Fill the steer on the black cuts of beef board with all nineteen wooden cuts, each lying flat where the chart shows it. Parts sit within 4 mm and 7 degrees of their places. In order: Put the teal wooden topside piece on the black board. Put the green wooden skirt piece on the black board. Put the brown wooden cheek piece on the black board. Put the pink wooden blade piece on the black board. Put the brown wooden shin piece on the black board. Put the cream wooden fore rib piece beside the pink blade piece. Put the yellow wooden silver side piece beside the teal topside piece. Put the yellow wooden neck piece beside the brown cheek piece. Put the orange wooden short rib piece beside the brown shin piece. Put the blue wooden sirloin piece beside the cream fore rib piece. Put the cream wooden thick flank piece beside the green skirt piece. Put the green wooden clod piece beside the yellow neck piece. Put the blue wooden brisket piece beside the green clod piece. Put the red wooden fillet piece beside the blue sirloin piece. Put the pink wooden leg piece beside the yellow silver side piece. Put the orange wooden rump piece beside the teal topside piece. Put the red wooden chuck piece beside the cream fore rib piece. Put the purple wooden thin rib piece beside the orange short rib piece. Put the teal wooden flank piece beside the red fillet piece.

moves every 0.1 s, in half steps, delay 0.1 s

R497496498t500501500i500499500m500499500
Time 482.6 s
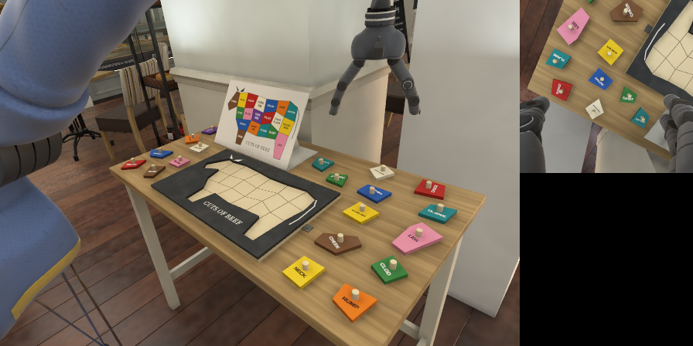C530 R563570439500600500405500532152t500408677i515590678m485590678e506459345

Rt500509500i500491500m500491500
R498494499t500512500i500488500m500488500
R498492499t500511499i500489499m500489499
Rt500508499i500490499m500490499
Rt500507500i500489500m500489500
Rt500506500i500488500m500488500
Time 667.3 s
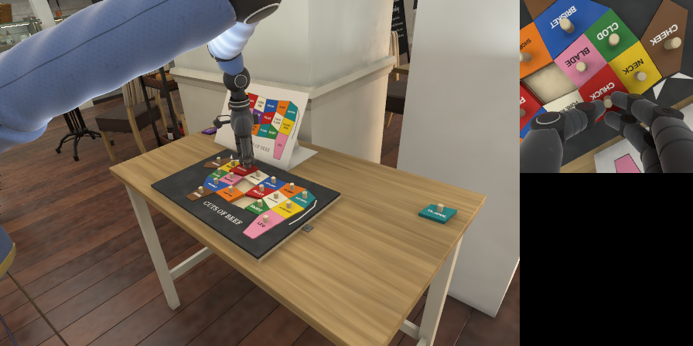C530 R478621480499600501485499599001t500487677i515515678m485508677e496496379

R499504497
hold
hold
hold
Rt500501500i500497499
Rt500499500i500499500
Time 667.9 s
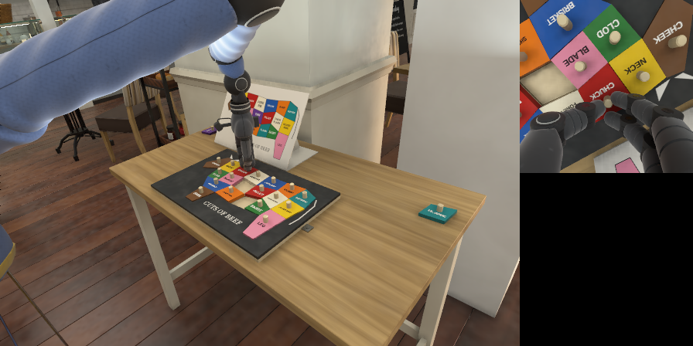C530 R478623480499600501485499599001t500487677i515515678m485508677e496497379

Rt500499500i500502500m500502500
Rt500497500i500503500m500503500
Rt500496500i500504500m500505500
Rt500492500i500507500m500510501
Rt500492500m500511501
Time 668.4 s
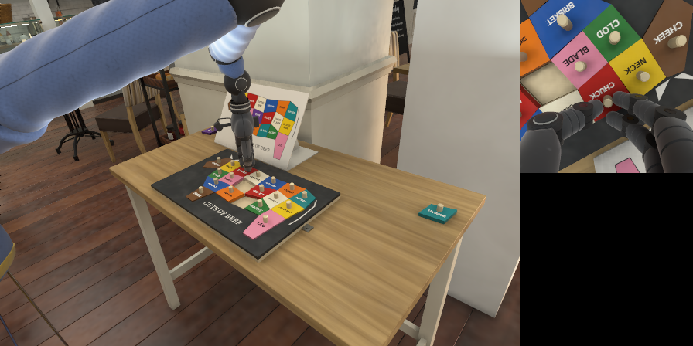C530 R478623480499600501485499599009t500483677i515518679m485511677e496497379

Ri500503500
Rm500505500
hold
R497490498
R497476498
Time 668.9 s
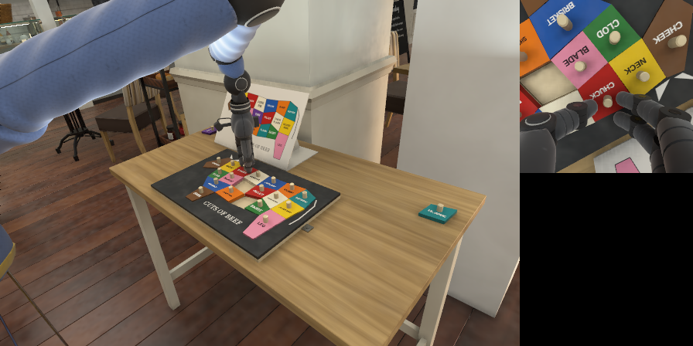C530 R478623480499600501485499599023t500476677i515523679m485522678e496497379

R491458504
R478442510e483456513
R459446522e478454536
R435466538498500499500e489482554
R426486549e499516564
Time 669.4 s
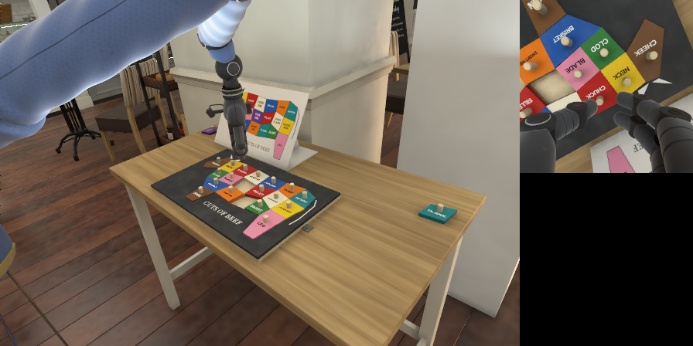C530 R470612485500600500485500599024t500476677i515523679m485522678e493488385

R431496549e498516562
R439496547
R441494544
R444494546e487502560
R448496548502498501500e487506560
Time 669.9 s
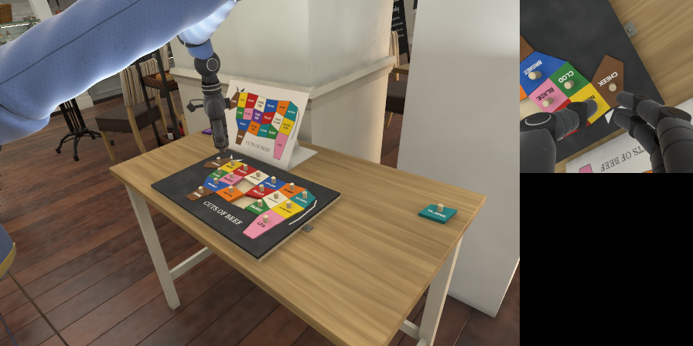C530 R456611497500600500485500599024t500476677i515523679m485522678e490489398

R451498550e479494562
R452498557
R450496568
R449494577
R449494589
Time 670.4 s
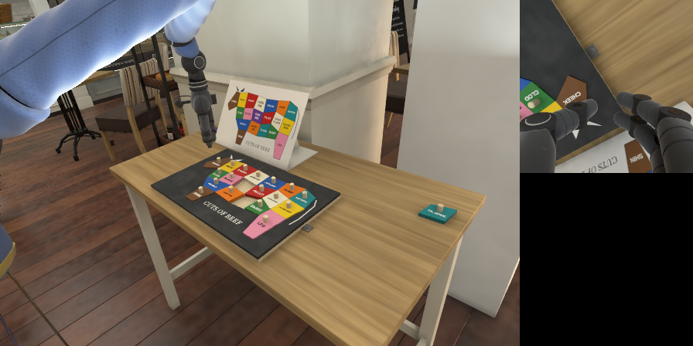C530 R443612513500600499484501599024t500476677i515523679m485522678e482483417

R453496602
R461496612503498499500
R470494617
R480494619
R492494619
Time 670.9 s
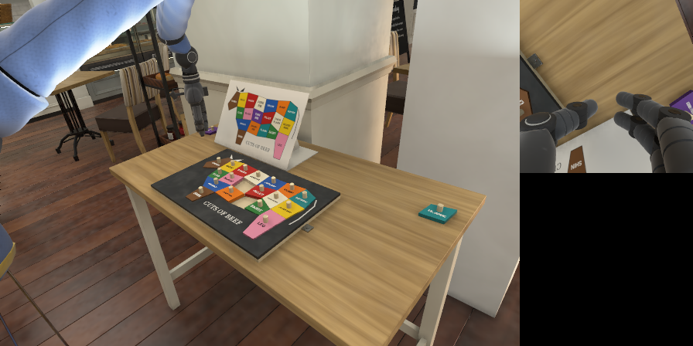C530 R433612541500600499484501599024t500476677i515523679m485522678e464477444

R502494618
R509494617503498499500
R515496611
R518500602
R518518576
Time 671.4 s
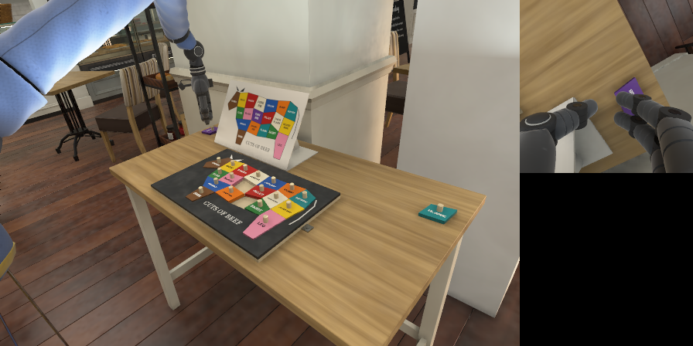C530 R434612571500600498483501598024t500476677i515523679m485522678e445480467

R513534548
R511534521
R506522506
R503506499
hold
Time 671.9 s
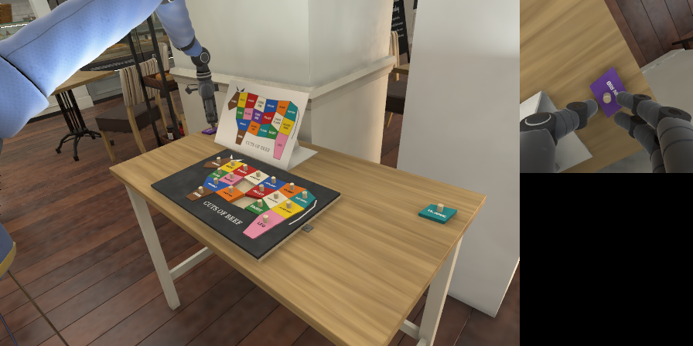C530 R436620581500600499483501598024t500476677i515523679m485522678e438488476

hold
hold
R499502497t500505499i500495499m500496500
R501510498t500506499i500494499
R501516498i500494499m500496500
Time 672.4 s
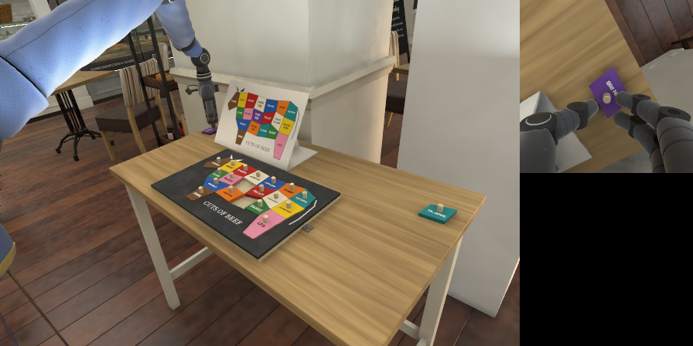C530 R436621581500600500483500598020t500478677i515521678m485520678e439488476

R501516498t500505500i500495500m500495500
R499514497t500504500i500496500
R499508497t500504500i500496500m500495500
Rt500504500i500495500m500495500
Rt500499500i500501500m500495500
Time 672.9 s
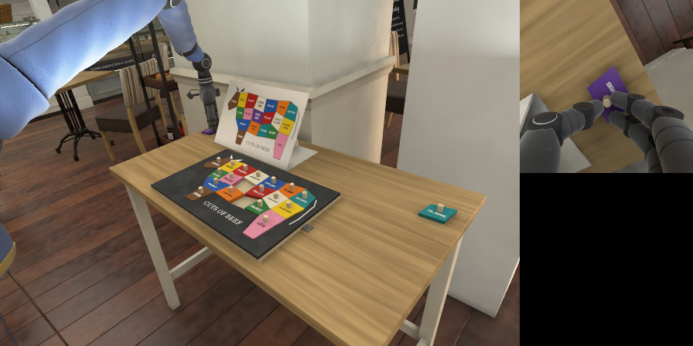C530 R437625581500600500483500598007t500485676i515514678m485514678e439491477

Ri500501500m500495500
Rm500495500
Rt500503499i500497499m500500499
Rt500505499i500495499m500500499
R499488497
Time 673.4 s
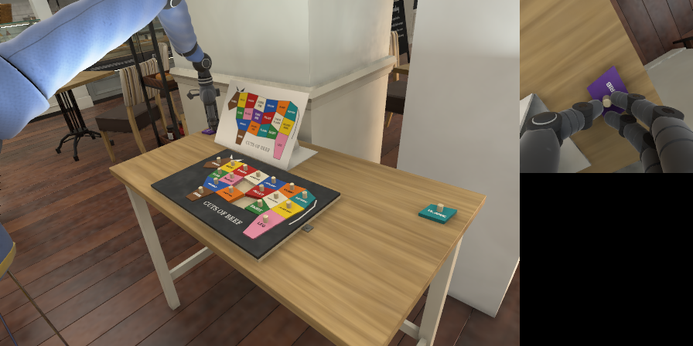C530 R437626581500600500483500599004t500485676i515514678m485508677e439491477

R499480497
R497466498m500499500
R497458498t500503499i500495498
R497462498
R499472497
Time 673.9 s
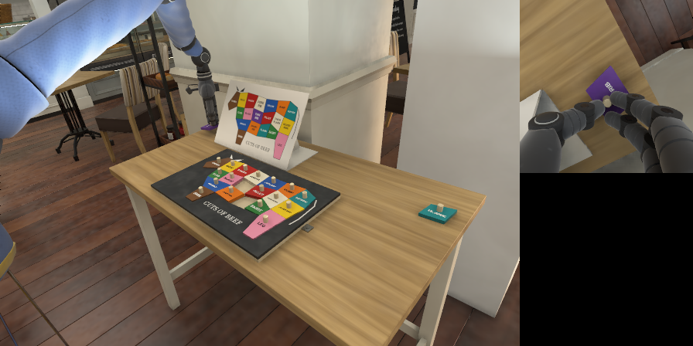C530 R437618581500600500483500599002t500487676i515514678m485508677e439487475

R499484497
hold
hold
R498496499
R498494496
R493488491500496500500
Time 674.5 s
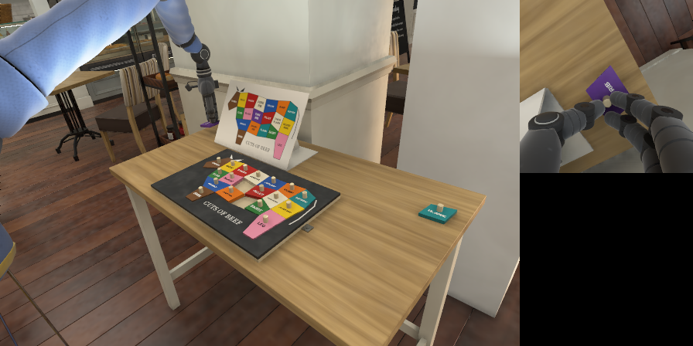C530 R437617581500600500483500598002t500487676i515514678m485508677e439486475

R489482479500494500500
R475474452500486500500
R464472425500476500500
R463476398500468500500
R470486382499464502500
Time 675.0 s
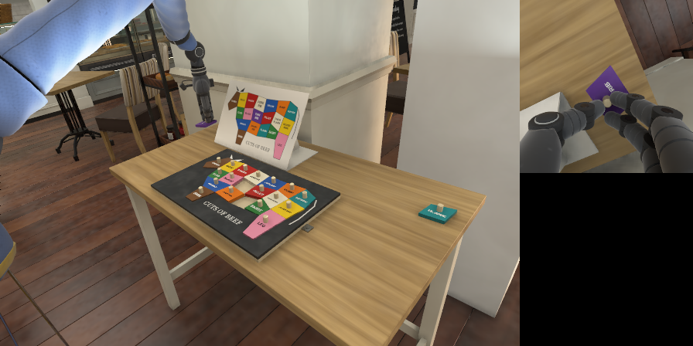C530 R432613572500600500472500596002t500487676i515514678m485508677e443480468

R482494375499464502500
R497498372499464502500
R512498372499462502500
R522498373498462503500
R535496376498462503500
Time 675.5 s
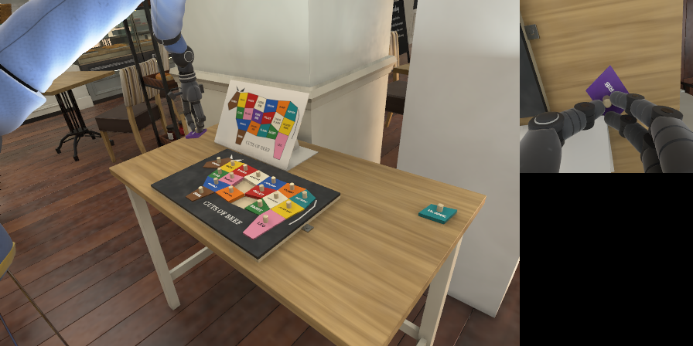C530 R430611537499600502440498580002t500487676i515514678m485508677e463471440

R542498379497462501500e559502405
R546498388497466501500e553504408
R547496398497468501500
R551496407497468501500
R552498410497468501500e520486424
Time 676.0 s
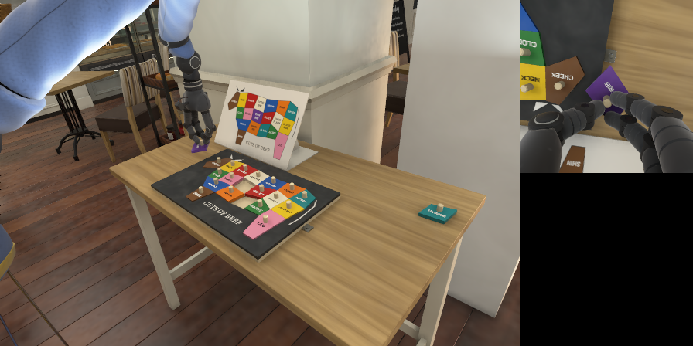C530 R440611511497600502420497559002t500487676i515514678m485508677e476472418

R554498409497470501500e484440437
R563494407497468501500e474430435
R569492401497466501500e490454424
R575496398497464501500e503476418
R580498398499464502500e498476422
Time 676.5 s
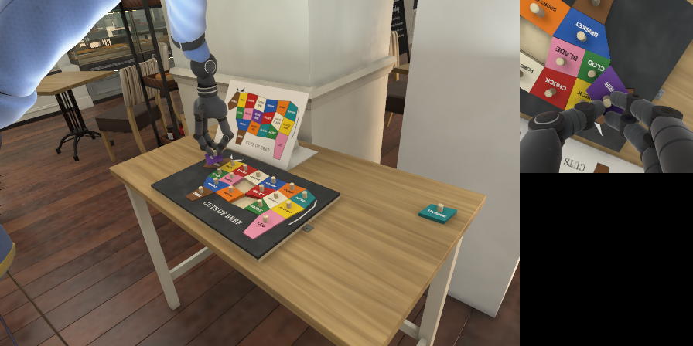C530 R455611487495600500406496533002t500487676i515514678m485508677e476462396

R579498403498464499500
R575496410498466499500
R559498428498472499500e502498450
R541506450498480499500e511510467
R521522473
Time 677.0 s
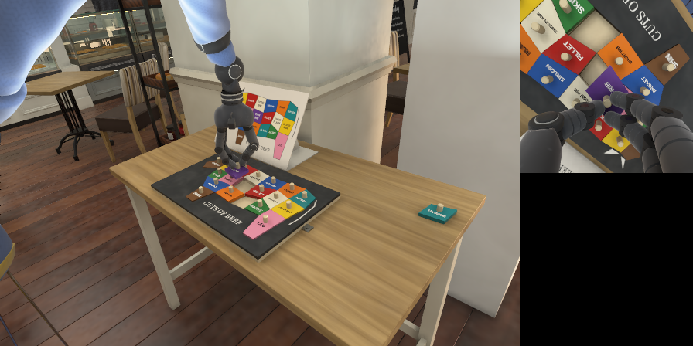C530 R474612463495600498400495503002t500487676i515514678m485508677e474456377

R509532489498496499500
R499530497
R498520499
hold
hold
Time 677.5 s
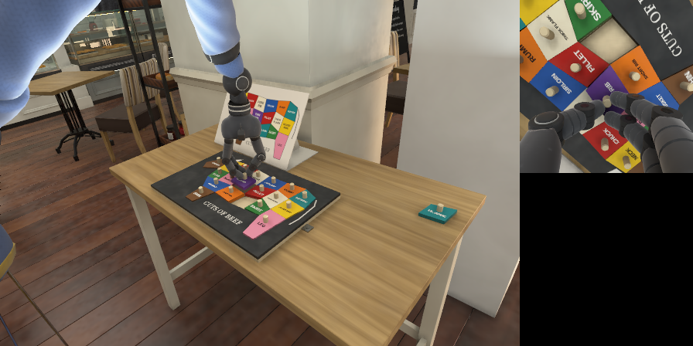C530 R478619460495600497400495498002t500487676i515514678m485508677e478460377

hold
hold
hold
hold
R497502498501500498500
R497506498
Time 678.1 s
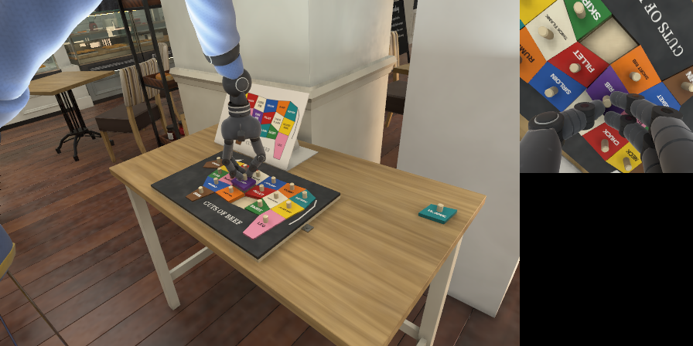C530 R477619460495600498400495498002t500487676i515514678m485508677e478460377

R497510498
R498512499
R498510499
R499508497
hold
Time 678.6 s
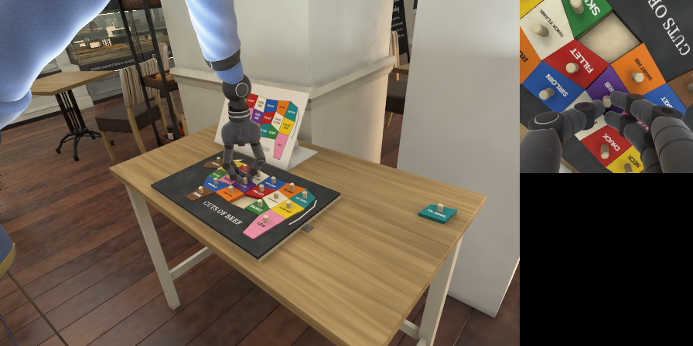C530 R477622460496600498400495498002t500487676i515514678m485508677e479462378

R497500498
hold
R498498499
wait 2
Rt500502500i500496499
Rt500501500i500499500
Rt500499500i500501500m500501500
Rt500498500i500502500m500503500
Rt500496500i500503500m500504500
Rt500495500i500504500m500505500
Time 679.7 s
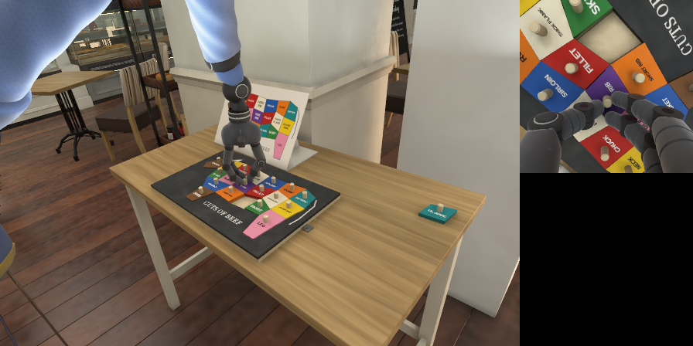C530 R477623460496600498400496498006t500485676i515516679m485510677e479463378

Rt500490500i500508500m500511501
Rt500490500i500505500m500510501
Rt500491500
hold
R498496499m500502500
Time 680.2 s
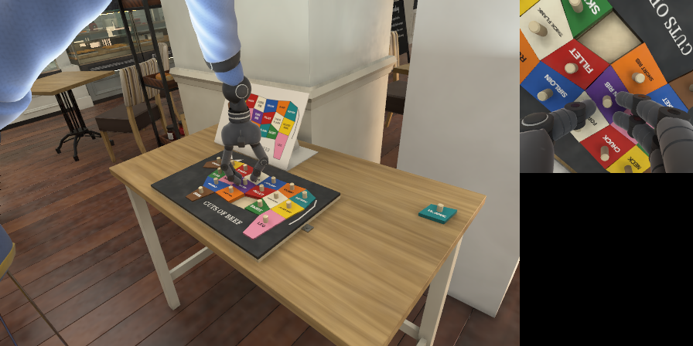C530 R477623460496600498400496498025t500473676i515522679m485521678e479463378

R499484497t500499500
R502468497t500502500
R514448492503502499500t500504500
R533440485502504501500t500504500
R565452474500506500500e483476474
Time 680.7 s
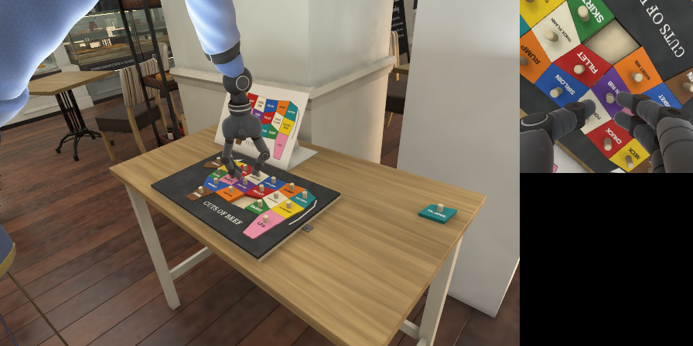C530 R480616459496600499400496499025t500475676i515522679m485522678e477459375

R594474463500510500500e492488481
R615490457500512500500
R622496452501512498500
R623498450499510497500
R622494452499510497500
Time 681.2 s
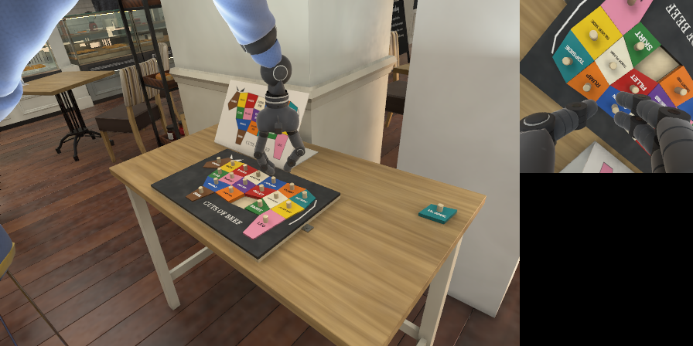C530 R507612449495600499400495508024t500476676i515522679m485522678e475456368

R622494452500512496500
R622496452500512496500
R622496452500512496500
R624496453500512496500
R622496452500512496500
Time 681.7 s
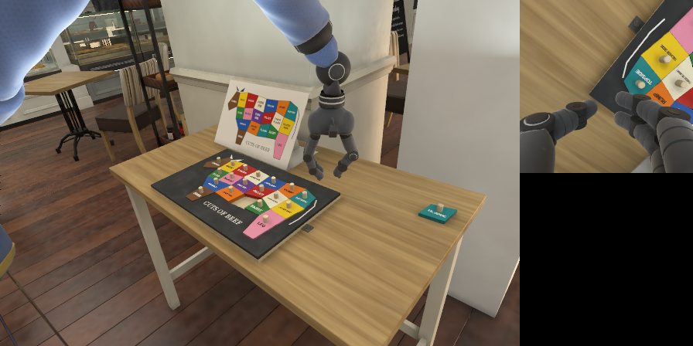C530 R539611437496600500402497518023t500476676i515522679m485522678e478460366

R622496452499512495500e526540527
R622496452499512495500e528544531
R621496454500512496500e533554531
R623496455500512496500
R621498454500510496500
